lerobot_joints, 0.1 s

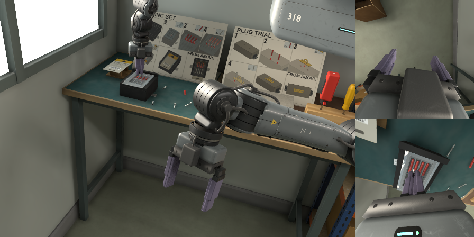R joints 17 109 -104 95 -4 14 32, 16 -696 92, 0 0 -100, -79 62 0, 4. L joints 27 -5 -48 87 22 -100 26, 512 -45 165, 27 3 -96, 1 -100 -3, 94. Torso joints 542. Base. Camera 964 244 659, -69 -52 -51, -64 76 10
{"right_j1.pos": 17.2, "right_j2.pos": 109.5, "right_j3.pos": -104.0, "right_j4.pos": 94.6, "right_j5.pos": -4.0, "right_j6.pos": 13.8, "right_j7.pos": 32.4, "right_grip.pos": 4, "left_j1.pos": 26.8, "left_j2.pos": -4.9, "left_j3.pos": -47.6, "left_j4.pos": 87.0, "left_j5.pos": 21.8, "left_j6.pos": -99.8, "left_j7.pos": 25.8, "left_grip.pos": 100, "t1.pos": 542.2, "forward.pos": 0.0, "left.pos": 0.0, "turn_left.pos": 0.0}

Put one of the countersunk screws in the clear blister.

{"right_j1.pos": 21.3, "right_j2.pos": 108.8, "right_j3.pos": -101.6, "right_j4.pos": 93.9, "right_j5.pos": -10.6, "right_j6.pos": 13.4, "right_j7.pos": 52.7, "right_grip.pos": 0, "left_j1.pos": 26.7, "left_j2.pos": -4.9, "left_j3.pos": -47.6, "left_j4.pos": 87.1, "left_j5.pos": 21.8, "left_j6.pos": -99.8, "left_j7.pos": 25.8, "left_grip.pos": 100, "t1.pos": 542.2, "forward.pos": 0.0, "left.pos": 0.1, "turn_left.pos": 0.0}
